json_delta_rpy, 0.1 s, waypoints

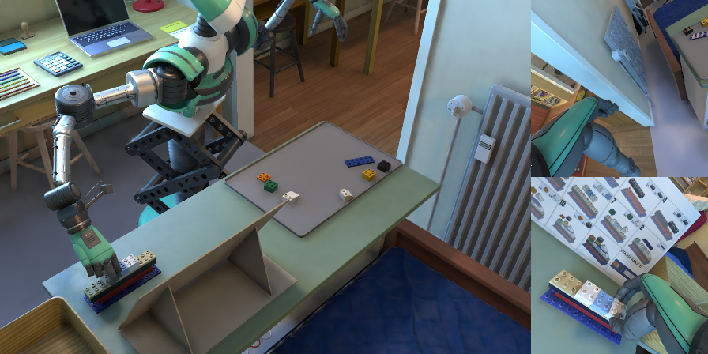R 194 -776 74, 1 0 -100, 92 -38 1, 25, tips 14 27 124, 23 68 125, 5 68 125, -10 43 56, -22 42 51. L 362 437 211, 0 0 -100, -100 0 0, 96, tips 15 12 123, 21 -106 124, 4 -106 125, -13 -107 122, -28 -104 102. Base. Camera 876 -1442 1115, -29 71 -64, 92 38 1

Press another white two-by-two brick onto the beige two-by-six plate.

{"right": {"position": {"x": -1.2, "y": 1.1, "z": -7.7}, "rotation": {"roll": 0.0, "pitch": 0.5, "yaw": -0.8}, "grip": 0.12, "thumb": {"thumb_x": 5.0, "thumb_y": 40.0, "thumb_z": -18.5}, "index": {"index_x": -2.0, "index_y": -21.5, "index_z": -8.0}, "middle": {"middle_x": 0.0, "middle_y": -21.5, "middle_z": -9.0}, "ring": {"ring_x": -0.3, "ring_y": -0.6, "ring_z": 0.1}, "little": {"little_x": 1.1, "little_y": -1.7, "little_z": 0.6}}, "left": {"position": {"x": 0.1, "y": -0.1, "z": 1.0}}, "base": {"forward": -0.1, "left": -0.2, "turn_left": 0.0}}
